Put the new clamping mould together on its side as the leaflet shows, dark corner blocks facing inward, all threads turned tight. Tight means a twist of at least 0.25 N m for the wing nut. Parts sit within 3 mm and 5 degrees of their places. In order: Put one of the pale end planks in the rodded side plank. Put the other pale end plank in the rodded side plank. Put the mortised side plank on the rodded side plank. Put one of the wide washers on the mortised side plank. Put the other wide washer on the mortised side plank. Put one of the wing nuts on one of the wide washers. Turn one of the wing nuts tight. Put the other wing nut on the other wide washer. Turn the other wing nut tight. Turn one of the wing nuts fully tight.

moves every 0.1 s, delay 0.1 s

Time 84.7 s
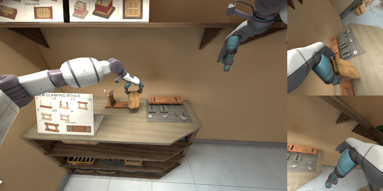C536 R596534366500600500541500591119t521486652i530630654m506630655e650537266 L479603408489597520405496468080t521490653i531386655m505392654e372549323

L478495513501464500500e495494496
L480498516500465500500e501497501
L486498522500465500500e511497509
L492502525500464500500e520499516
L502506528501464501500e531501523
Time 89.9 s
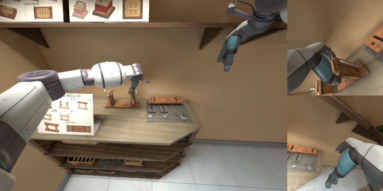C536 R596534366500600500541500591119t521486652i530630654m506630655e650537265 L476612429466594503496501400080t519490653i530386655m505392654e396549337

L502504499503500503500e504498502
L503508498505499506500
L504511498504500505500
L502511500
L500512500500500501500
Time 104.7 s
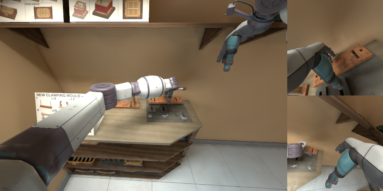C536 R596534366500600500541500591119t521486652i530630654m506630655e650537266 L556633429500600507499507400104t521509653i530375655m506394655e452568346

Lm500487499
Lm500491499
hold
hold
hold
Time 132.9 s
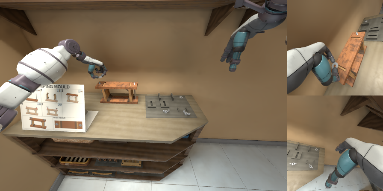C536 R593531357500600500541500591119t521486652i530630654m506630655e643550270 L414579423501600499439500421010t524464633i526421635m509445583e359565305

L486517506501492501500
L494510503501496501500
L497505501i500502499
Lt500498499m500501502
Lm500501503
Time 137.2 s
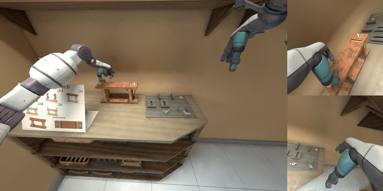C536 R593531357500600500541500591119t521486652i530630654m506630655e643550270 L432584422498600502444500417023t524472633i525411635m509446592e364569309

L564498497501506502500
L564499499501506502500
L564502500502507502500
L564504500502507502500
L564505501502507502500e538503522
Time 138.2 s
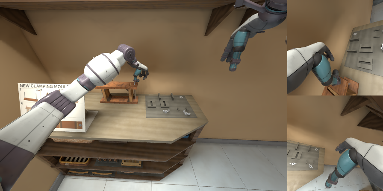C536 R593530357500600500541500591119t521486652i530630654m506630655e643550270 L499586422492599508426499432023t524472633i525411635m509446592e403573333

L562515504503505501500
R500500500 L562516505503505501500
L562519504502505501500
L561520504502504501500
L560521504503503501500
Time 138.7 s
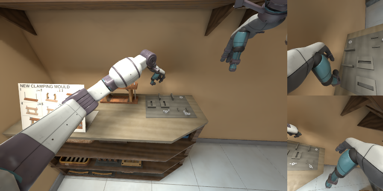C536 R593531357500600500541500591119t521486652i530630654m506630655e643550270 L531594425490599513420499440023t524472633i525411635m509446592e428574339

L560523504503503501500e549500502
L559525505503503501500
L557527505503503501500
L556530506503502501500
L554533507503502501500
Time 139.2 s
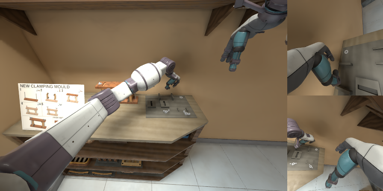C536 R593531357500600500541500591119t521486652i530630654m506630655e643550270 L562606427488598517417499444023t524472633i525411635m509446592e456574340

L550536509503503501500
L541536509503503500500
L530533509503503500500
L517524508503502500500e525496492
L508515506e513494497
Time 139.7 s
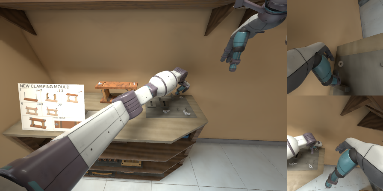C536 R593531357500600500541500591119t521486652i530630654m506630655e643550270 L585624431487597520414499448023t524472633i525411635m509446592e483573334

L502507504501501499500e503495500
Le500498502
hold
L500500501e498496502
hold
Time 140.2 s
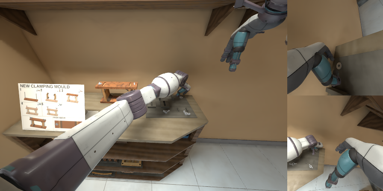C536 R593531357500600500541500591119t521486652i530630654m506630655e643550270 L588628433487597522413500450023t524472633i525411635m509446592e487571334

hold
L500500499500500500500
hold
L500500500
L500502500
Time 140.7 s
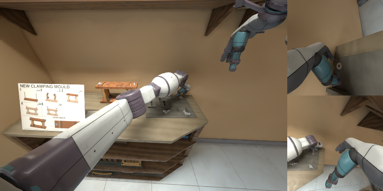C536 R593531357500600500541500591119t521486652i530630654m506630655e643550270 L588627433487597522413500450023t524472633i525411635m509446592e487570334

L502507500e503498499
L504512500e506496499
L504514500e507497498
L502514500e506500498
L501512500e504500499
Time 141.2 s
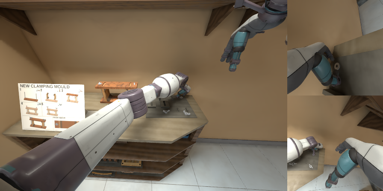C536 R593531357500600500541500591119t521486652i530630654m506630655e643550270 L589632433487597522414500450023t524472633i525411635m509446592e489569333

L500510500e503500500
hold
L500505500
L500505500500500501500i500500502
hold
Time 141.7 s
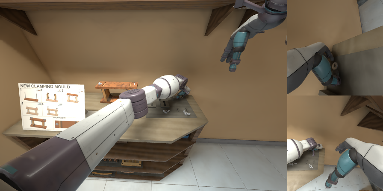C536 R593531357500600500541500591119t521486652i530630654m506630655e643551271 L589635433488597523414501450023t524472633i525411634m509446592e490569333

hold
Lt500498500i500500501
Lt500495500i500504501
hold
Lt500496500
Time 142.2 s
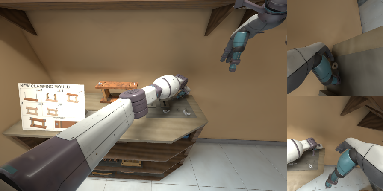C536 R593531357500600500541500591119t521486652i530630654m506630655e643551270 L589634433488597523414501450020t524469633i525413634m509446592e490569333

Li500504501
Li500504501
Lt500498500i500505500
Lt500498500i501505500
Lt500498500
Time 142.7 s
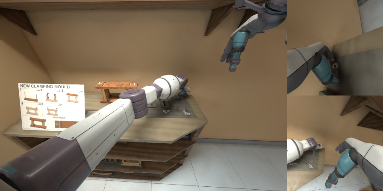C536 R593531357500600500541500591119t521486652i530630654m506630655e643550270 L590634433488597523414501450015t524466633i525415635m509446592e490569333

Lt500498500i500505500
Lt500498500
Lt500498500
Lt500498500i500504501
Lt500498500
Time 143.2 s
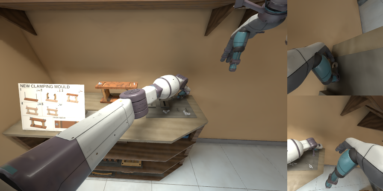C536 R593531357500600500541500591119t521486652i530630654m506630655e643550270 L590634433488597523414501450011t524463633i526417635m509446592e490569333

Lt500498500i501504501
Lt500498500i501505500
hold
Lt500502499i500502499
Lt500499498i500503499m500500497
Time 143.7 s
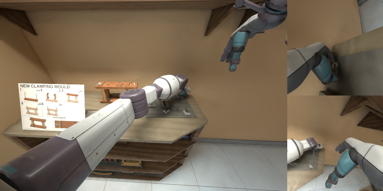C536 R593531357500600500541500591119t521486652i530630654m506630655e643550271 L590634433488597523414501450009t524462634i526418635m509446592e490569333

Lm500501496
Li500504500m500500496
Lm500500496
L499503499m500500496
L499494499m500500496
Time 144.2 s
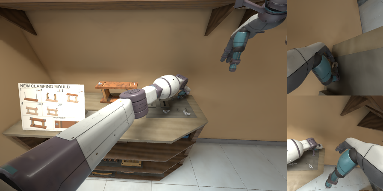C536 R593531357500600500541500591119t521486652i530630654m506630655e643550271 L590634433487597523414501450010t524462632i526418634m509446587e490569333

L498482497m500500496e490489508
L496464493m500500497
L489453489m500499497
L477450486
L463454485499499500500e441484518
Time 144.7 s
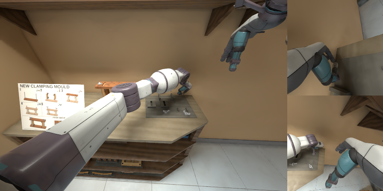C536 R593531357499600500541500591119t521486652i530630654m506630655e643550270 L587620429487596523414500450010t524463633i526419635m509445581e481563338

L451460487e434486515
L445467490t500498500i500502499e434489510
L441471494t500498500e437491506
L440474496t500500501i500502501m500501512e439492502
L439476498t500497501i500503501e440493498
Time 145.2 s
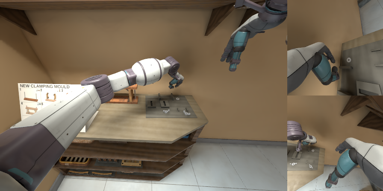C536 R593530357499600500541500591119t521486652i530630654m506630655e643550270 L561601424487596523414501449005t524460632i526423634m509445581e449557344

L438477499i500504501e444493496
L445480502499499500500t500496500i501504500e453493495
L468489502t500497500i501505500
L490497501t500497500i501505500
Lt500497500i500505500
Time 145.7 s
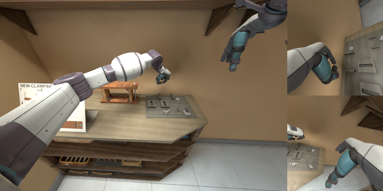C536 R593530357500600500541500591119t521486652i530630654m506630655e644550270 L537592424487597523414501448000t524456633i527429635m509446592e424554343

Lt500497500i500505500
Lt500496500
Lt500496500
L500501500t500501500i500496500
L508505500499498499500t500505500i499492500
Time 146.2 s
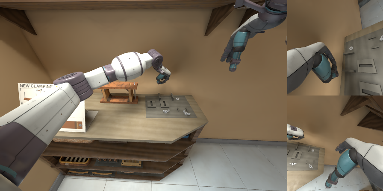C536 R593530357500600500541500591119t521486652i530630654m506630655e643550270 L537592424487597522414500448000t524452634i528434636m509446592e424554343

L517511500498495499500t500509501i499490500
L528519500496491498500t500511500i499489500
L536525501495488496500t500511500i499489500
L544532501494485495500t500511500i498489500
L548535502494483494500t500509501i499492500e548514500
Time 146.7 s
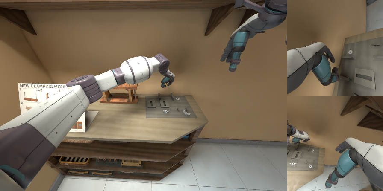C536 R593531357500600500541500591119t521486652i530630654m506630655e643550270 L549601424489598514423500437013t524465634i526418635m509446592e434557344

L549538503495482494500t500505500e551515497
L546539504496482494500e550517495
L540538505496485494500e545518492
L531535506497488494500e537516492
L520526505499491496500
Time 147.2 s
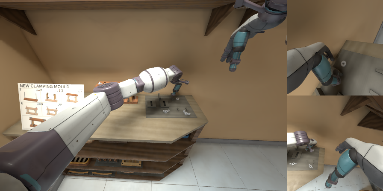C536 R593531357500600500541500591119t521486652i530630654m506630655e643550270 L572620425497600501444499417022t524472634i525412636m509446592e459566342

L511518503500494498500
L505509502
hold
L500500500501500499500
hold
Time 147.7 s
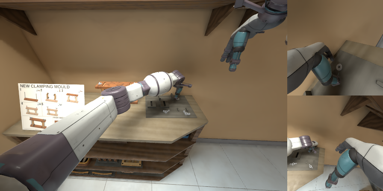C536 R593531357500600500541500591119t521486652i530630654m506630655e643550270 L577627426499600500450500413022t524472634i525412636m509446592e468569340

L500501500
hold
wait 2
L502506500
L503513500
L504517499
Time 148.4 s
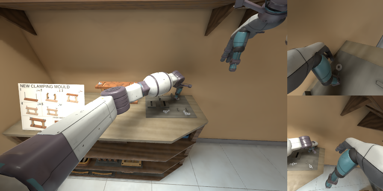C536 R593531357500600500541500591119t521486652i530630654m506630655e643550270 L578627426500600500450500413022t524472634i525412636m509446592e468570340

L503515499
L502512500
L500510500
L500505500
L500502500
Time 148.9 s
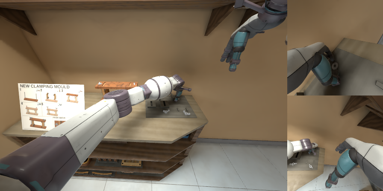C536 R593531357500600500541500591119t521486652i530630654m506630655e643550270 L579635426500600500450500413022t524472634i525412636m509446592e470573338

hold
Li499500500
Lt500498500i500502500
L500501500499500501500t500495499i500505500
hold
Li501505501
L500501500500500500500t500498500i501505500
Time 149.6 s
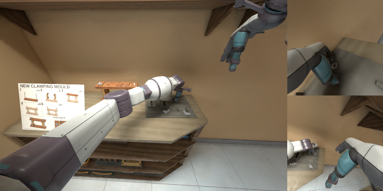C536 R593531357500600500541500591119t521486652i530630654m506630655e643550270 L579635426500600500450500413017t524468633i525415635m509446592e471573338

Li501505500
Lt500498500i500505500
Lt500497500i500505500
Lt500497500i500504500
Lt500500499i500501500
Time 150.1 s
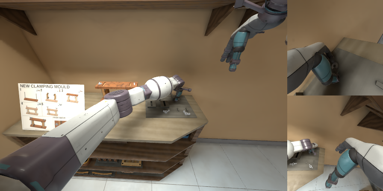C536 R593531357500600500541500591119t521486652i530630654m506630655e643550270 L579635426500600500450500413011t524465633i526421635m509446592e471573338

Lt500498498i500503498m500500497
Lt500498499m500501496
Lt500497499i500504499m500500496
Li501504499m500500496
L500499500m500500496
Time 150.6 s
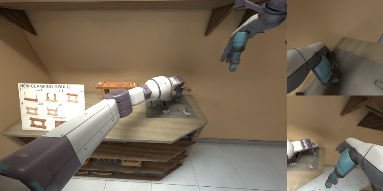C536 R593531357500600500541500591119t521486652i530630654m506630655e643550270 L579635426500600500450500413011t524465633i526421635m509446588e471573338

L500492499m500500496
L500482498
L498468496m500500497e489484506
L493459492e481481508
L481454490m500499498e469480510
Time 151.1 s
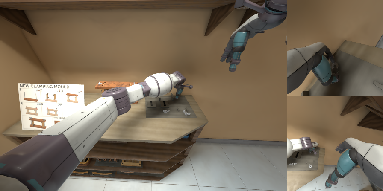C536 R593531357500600500541500591119t521486652i530630654m506630655e643550270 L578626425500600500450500413010t524465633i527422635m509446583e468570339

L468455490
L456459492
L450464494
L447468496e447489502
L446470498499500500500e448488500
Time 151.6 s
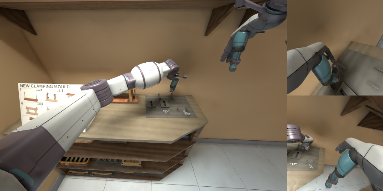C536 R593531357499600500541500591119t521486652i530630654m506630655e643550270 L559605420500600501450501413011t524465633i527422635m509445581e447563343

L444473500e449489497
L443476501499499500500e451491495
L442477503e452491493
L441479504e453492491
L441479506e456491490
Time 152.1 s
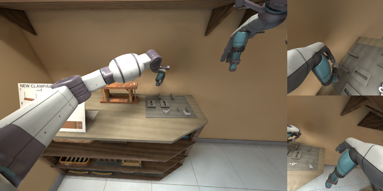C536 R593531357499600500541500591119t521486652i530630654m506630655e643550270 L530592420500600501451501413011t524465633i527422635m509445581e420557342

L441480506e457490488
L441483507
L441484507
L440489507
L441493506e463496483
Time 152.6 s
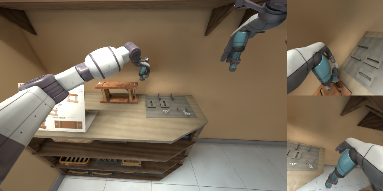C536 R593531357500600500541500591119t521486652i530630654m506630655e643550270 L500582424500600500451501413011t524465633i527422635m509445581e398554335

L448502502e465498482
L458509498500501500500
L473512497
L485510497
L494505498
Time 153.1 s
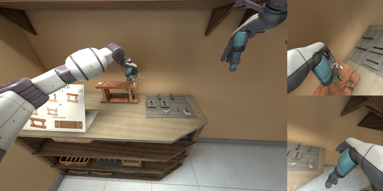C536 R593530357500600500541500591119t521486652i530630654m506630655e643550270 L478585424501600501451501413011t524465633i527422635m509445581e382554326

L498502499499500501500
hold
L500501500
hold
hold
